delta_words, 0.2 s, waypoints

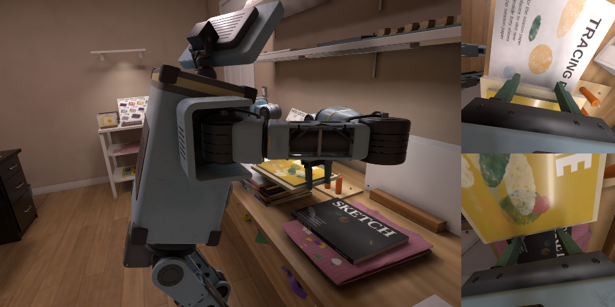R 277 400 831, 3 100 -6, 90 0 43, 69. L 148 401 1102, -2 100 4, 90 1 43, 70. Base. Camera 535, -2 31 95, 100 7 0

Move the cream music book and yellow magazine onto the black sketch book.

R right 13 down 3 near 39 tipaway 2 tipleft 1 open 1 L right 25 down 2 near 56 tipnear 2 cw 2 tipright 1 B500500500
